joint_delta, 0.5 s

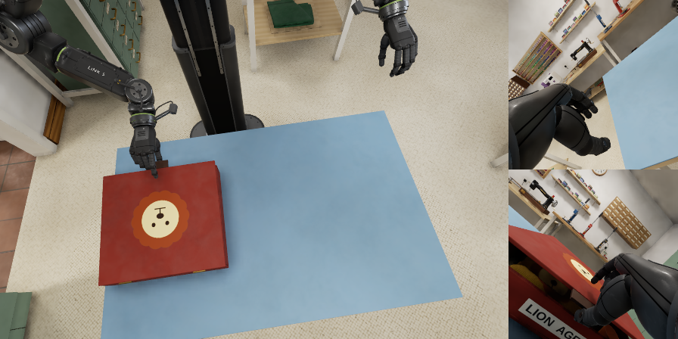R joints 7 40 -70 101 -59 -59 106, 404 -138 898, 54 1 -84, 84 2 54, 30, tips 13 10 105, 13 67 106, 5 36 62, -8 34 56, -18 33 50. L joints 63 113 -131 115 -70 -30 153, 237 509 999, 25 6 -97, -95 -19 -26, 40, tips 12 -13 104, 18 -66 105, 3 -66 105, -10 -66 102, -23 -68 92. Torso joints 924. Base. Camera 719 117 1529, -40 1 -91, 11 99 -4

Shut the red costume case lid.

R496482496457464507536496t500504499i500500500m500500499r500500500l500500499 L500500500500500500500499t500501500i500500500m500499500r500500500l500500501 B500500500
